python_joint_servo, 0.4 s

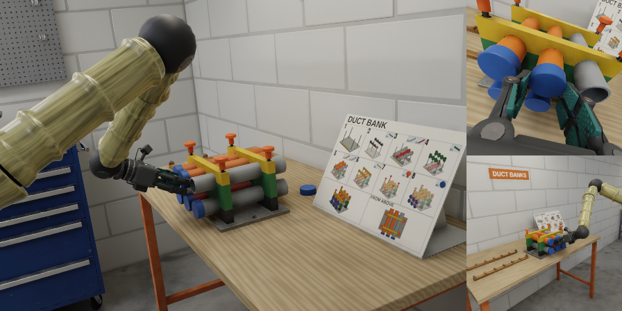R joints 122 26 43 120 50 88 134, 775 -193 119, 71 -52 -47, -59 -81 0, 53. Torso joints 566. Base. Camera -253 -975 526, 84 48 -25, 47 -88 -10
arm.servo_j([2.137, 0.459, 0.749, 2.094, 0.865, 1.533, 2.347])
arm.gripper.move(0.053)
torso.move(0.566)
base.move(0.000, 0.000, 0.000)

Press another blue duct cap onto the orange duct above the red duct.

arm.servo_j([2.136, 0.465, 0.744, 2.085, 0.852, 1.525, 2.345])
arm.gripper.move(0.068)
